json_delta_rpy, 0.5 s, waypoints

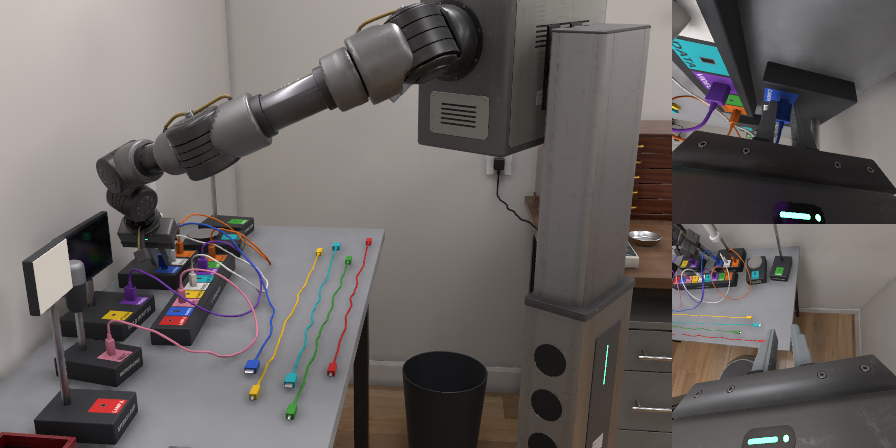R 538 -270 345, 46 54 -71, 77 -64 0, 20. L 647 383 64, 33 -47 -82, 82 57 0, 20. Base. Camera -653 1240 625, 65 -70 -31, -74 -67 -2

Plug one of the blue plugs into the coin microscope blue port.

{"right": {"position": {"x": 0.8, "y": 0.0, "z": -0.5}}, "left": {"position": {"x": -0.2, "y": -0.3, "z": -16.4}, "rotation": {"roll": 0.1, "pitch": 0.3, "yaw": 0.0}, "grip": 0.00}}
